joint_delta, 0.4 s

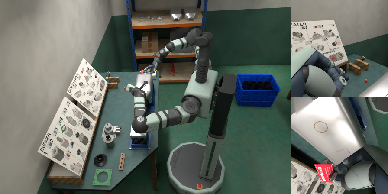R joints 140 66 45 121 28 -15 133, 513 -173 1071, 80 59 -9, -33 30 -90, 0, tips 13 36 104, 14 45 106, 5 37 58, -8 35 52. L joints 103 51 79 124 22 29 -16, 519 20 1065, 18 -78 -60, -97 -5 -22, 0, tips 18 -37 68, 14 -41 105, 5 -37 62, -8 -34 55. Torso joints 717. Base. Camera -80 1054 2060, 32 -66 -68, -92 -38 -7

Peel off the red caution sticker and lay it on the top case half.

R453412533526447574620500t502504499i501495499m500500500r500500500 L501500500501501500501500t500500500i500500500m500500500r500500500 B500500500
